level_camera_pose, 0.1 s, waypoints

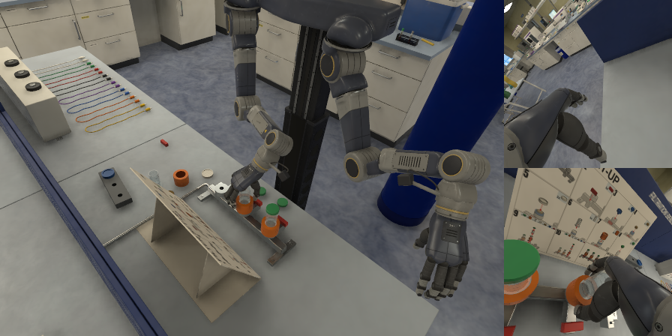R 8 787 681, 0 100 1, -92 1 -39, 63, tips 15 8 124, 24 86 125, 6 86 125, -10 41 64, -21 39 59. L 402 611 350, 1 100 0, 27 0 96, 96, tips 15 12 123, 21 -106 124, 4 -106 125, -13 -107 122, -28 -104 102. Base. Camera 895, 3 68 73, 100 -4 0
R502697420500600501408501461063t500500500i500500500m500500500r500500500l500500500 L600653337501600500527500596096t500500500i500500500m500500500r500500500l500500500 B500500500

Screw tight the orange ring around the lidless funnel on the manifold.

R502697420500600501465501406062t500499500r500500501
